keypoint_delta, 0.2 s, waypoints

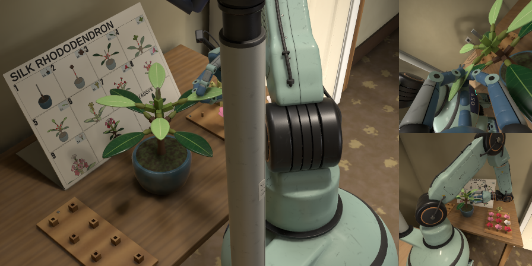R 4 773 996, -54 13 -83, 0 99 15, 0, tips 0 -9 145, 2 6 143, -7 3 146. Base. Camera 1016, 0 66 75, 100 0 0

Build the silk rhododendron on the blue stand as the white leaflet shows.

R490509499500479497497512502t502523485i482485484m520487485 B500500500
